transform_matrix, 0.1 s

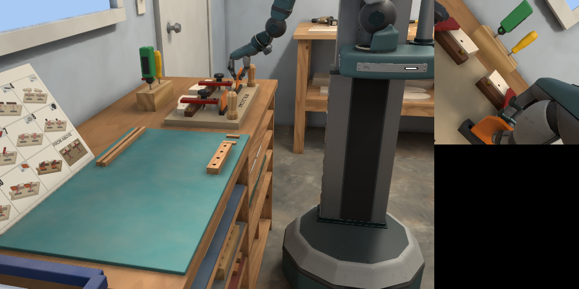R -9 -477 891, -15 -15 -98, 1 -99 15, 1, tips 15 37 124, 24 53 125, 7 53 125. Base. Camera 1555 -171 1284, -89 -23 -39, -23 97 -3
matrix: 0.989 0.005 -0.149 -0.009 -0.017 -0.989 -0.149 -0.477 -0.148 0.150 -0.978 0.891; gripper: 0.001; thumb: 0.015 0.037 0.124; index: 0.024 0.053 0.125; middle: 0.007 0.053 0.125
base: 0.000 0.000 0.000

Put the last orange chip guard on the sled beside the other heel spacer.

matrix: 0.989 0.004 -0.150 -0.009 -0.018 -0.989 -0.148 -0.479 -0.149 0.149 -0.977 0.889; gripper: 0.000; thumb: 0.015 0.044 0.122; index: 0.023 0.050 0.124; middle: 0.006 0.049 0.123
